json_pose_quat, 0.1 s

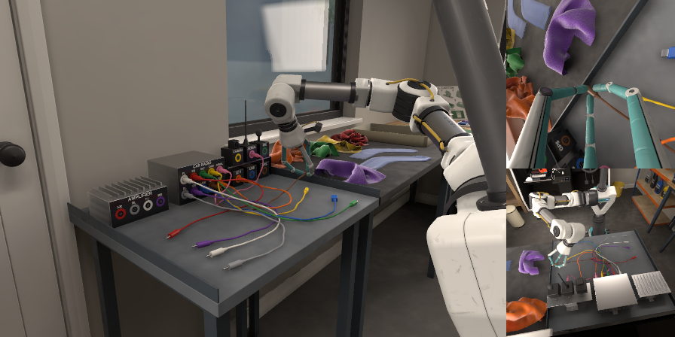R 687 -420 47, 4 -57 -82, -6 82 -57, 12, tips 0 -12 199, 11 5 199, -11 5 199. Base. Camera 88 523 357, 64 -72 -26, -75 -66 0
{"arm": {"position": [0.687, -0.420, 0.047], "rotation": [0.008, -0.036, 0.953, -0.300], "gripper": 0.012, "thumb": [0.000, -0.012, 0.199], "index": [0.011, 0.005, 0.199], "middle": [-0.011, 0.005, 0.199]}, "base": [0.000, 0.000, 0.000]}

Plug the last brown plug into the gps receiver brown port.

{"arm": {"position": [0.688, -0.443, 0.051], "rotation": [0.001, -0.010, 0.958, -0.287], "gripper": 0.008, "index": [0.008, 0.005, 0.198], "middle": [-0.009, 0.005, 0.198]}}
